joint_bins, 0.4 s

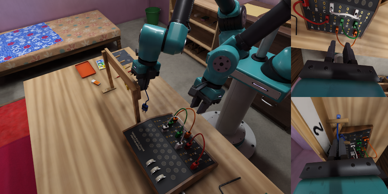R joints -18 46 86 -36 45 -42, 748 -101 223, 26 -3 -97, -96 12 -26, 3. L joints -17 36 115 -58 26 60, 642 99 189, 33 -4 -94, -12 -99 0, 24. Camera 1038 348 689, -39 -59 -71, -80 60 -5

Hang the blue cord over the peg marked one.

128 128 128 128 128 128 41 128 128 128 128 128 128 65
